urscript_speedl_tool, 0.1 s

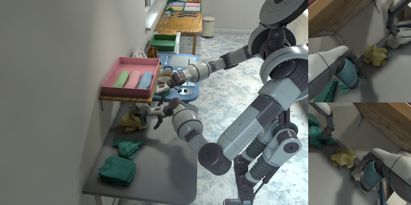R -9 1040 1543, -27 96 3, -96 -27 -13, 47, tips 22 24 153, 30 92 154, 6 92 155. L -36 1040 1302, -28 96 3, 91 27 -31, 50, tips 21 -23 153, 30 -93 154, 6 -93 154. Base. Camera 1892, -1 56 83, 100 1 0

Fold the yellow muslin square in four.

speedl(in_tool([0.060, 0.063, 0.032, 0.01, 0.15, -0.52]), a=5) # right
rq_move(164) # right
set_thumb([0.000, -0.010, 0.000]) # right
set_index([0.000, 0.000, 0.000]) # right
set_middle([0.000, 0.000, 0.000]) # right
speedl(in_tool([0.000, 0.000, 0.000, 0.00, 0.00, 0.00]), a=5) # left
rq_move(147) # left
set_thumb([0.000, 0.000, 0.000]) # left
set_index([0.000, 0.000, 0.000]) # left
set_middle([0.000, 0.000, 0.000]) # left
set_base([0.000, 0.000, 0.00])
